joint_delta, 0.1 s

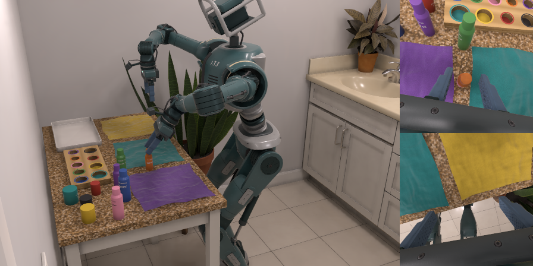R joints 110 47 -99 121 -75 88 -113, 372 -160 184, 0 0 -100, 11 -99 0, 110. L joints 107 56 -125 141 41 -71 98, 409 201 92, 61 1 -80, 1 -100 0, 47. Torso joints 364. Base. Camera 478 1645 785, -17 -90 -40, -98 19 -1

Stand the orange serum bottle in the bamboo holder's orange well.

R491517493515485492495500 L438501504483435502510500 T499 B500500500
